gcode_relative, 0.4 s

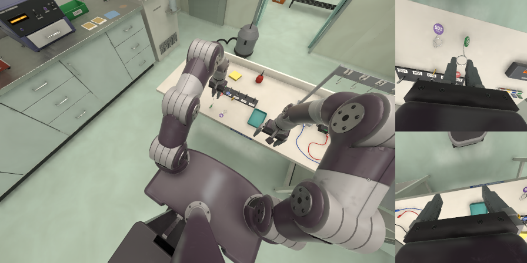R 398 -121 148, 0 0 -100, 0 100 0, 94. L 545 238 110, 3 0 -100, -3 100 0, 24. Camera -5 33 766, 37 23 -90, 53 -85 0

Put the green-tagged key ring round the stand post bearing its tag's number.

T2 G91 G1 X51.1 Y-61.6 Z15.9 A0.0 B-11.2 C-2.9 S21.1
